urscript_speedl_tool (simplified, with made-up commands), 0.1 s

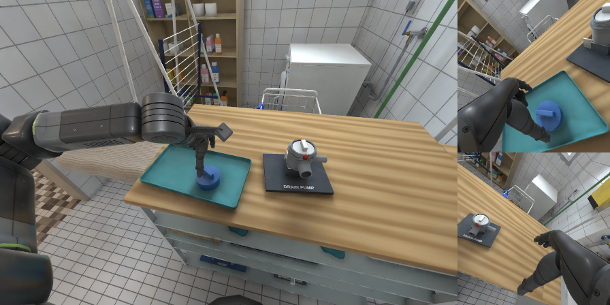R 378 115 164, 0 100 0, 29 0 96, 96, tips 15 -12 123, 21 106 124, 4 106 125, -13 107 122, -28 104 102. L -78 355 348, 0 100 0, -24 0 -97, 71, tips 15 12 123, 15 -104 124, 6 -44 74, -10 -41 66, -21 -40 59. Base. Head 17 36. Camera 467, -3 69 72, 100 4 0

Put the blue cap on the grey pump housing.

right: speedl(in_tool([0.000, 0.000, 0.000, 0.00, 0.00, 0.00]), a=5)
right: rq_move(0)
right: set_thumb([0.000, 0.000, 0.000])
right: set_index([0.000, 0.000, 0.000])
right: set_middle([0.000, 0.000, 0.000])
right: set_ring([0.000, 0.000, 0.000])
right: set_little([0.000, 0.000, 0.000])
left: speedl(in_tool([-0.015, 0.005, 0.070, 0.00, 0.00, 0.00]), a=5)
left: rq_move(68)
left: set_thumb([0.000, 0.000, 0.000])
left: set_index([0.000, 0.000, 0.000])
left: set_middle([0.000, 0.000, 0.000])
left: set_ring([0.000, 0.000, 0.000])
left: set_little([0.000, 0.000, 0.000])
set_base([0.000, 0.000, 0.00])
set_head([0.00, 0.00])
